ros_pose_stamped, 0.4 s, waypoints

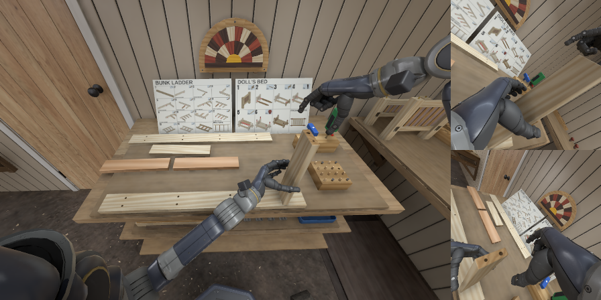R 537 -161 1169, 10 17 -98, 65 74 19, 56, tips 15 -2 124, 15 94 125, 6 43 74, -10 40 66, -22 39 59. L 475 -135 989, 22 -97 -1, -97 -22 -3, 90, tips 15 6 124, 21 -98 126, 4 -99 126, -12 -99 122, -27 -93 108. Base. Head 10 44. Camera 114 14 1418, 71 13 -69, 18 -98 0
right_pose: {position: {x: 0.5370, y: -0.1614, z: 1.1687}, orientation: {x: 0.349, y: 0.932, z: 0.097, w: 0.015}}
right_gripper: {position: 0.0558}
right_thumb: {thumb_x: 0.0154, thumb_y: -0.0022, thumb_z: 0.1244}
right_index: {index_x: 0.0154, index_y: 0.0943, index_z: 0.1254}
right_middle: {middle_x: 0.0057, middle_y: 0.0431, middle_z: 0.0737}
right_ring: {ring_x: -0.0102, ring_y: 0.0404, ring_z: 0.0660}
right_little: {little_x: -0.0217, little_y: 0.0388, little_z: 0.0592}
left_pose: {position: {x: 0.4751, y: -0.1348, z: 0.9889}, orientation: {x: 0.549, y: -0.450, z: 0.557, w: 0.431}}
left_gripper: {position: 0.0896}
left_thumb: {thumb_x: 0.0146, thumb_y: 0.0059, thumb_z: 0.1238}
left_index: {index_x: 0.0215, index_y: -0.0985, index_z: 0.1256}
left_middle: {middle_x: 0.0041, middle_y: -0.0989, middle_z: 0.1255}
left_ring: {ring_x: -0.0123, ring_y: -0.0988, ring_z: 0.1220}
left_little: {little_x: -0.0268, little_y: -0.0931, little_z: 0.1077}
base: {forward: 0.0000, left: 0.0000, turn_left: 0.000}
head: {pan: 0.181, tilt: 0.763}

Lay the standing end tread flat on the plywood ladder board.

right_pose: {position: {x: 0.6137, y: -0.2326, z: 1.1197}, orientation: {x: 0.451, y: 0.850, z: 0.270, w: 0.027}}
right_gripper: {position: 0.0548}
right_thumb: {thumb_x: 0.0149, thumb_y: -0.0011, thumb_z: 0.1243}
right_index: {index_x: 0.0155, index_y: 0.0944, index_z: 0.1254}
right_ring: {ring_x: -0.0103, ring_y: 0.0404, ring_z: 0.0662}
right_little: {little_x: -0.0214, little_y: 0.0388, little_z: 0.0593}
left_pose: {position: {x: 0.4750, y: -0.1353, z: 0.9882}, orientation: {x: 0.548, y: -0.450, z: 0.557, w: 0.431}}
left_gripper: {position: 0.0826}
left_thumb: {thumb_x: 0.0148, thumb_y: 0.0018, thumb_z: 0.1245}
left_index: {index_x: 0.0213, index_y: -0.0964, index_z: 0.1256}
left_middle: {middle_x: 0.0043, middle_y: -0.0949, middle_z: 0.1256}
left_ring: {ring_x: -0.0125, ring_y: -0.0965, ring_z: 0.1221}
left_little: {little_x: -0.0273, little_y: -0.0963, little_z: 0.1061}
base: {forward: 0.0001, left: 0.0000, turn_left: 0.000}
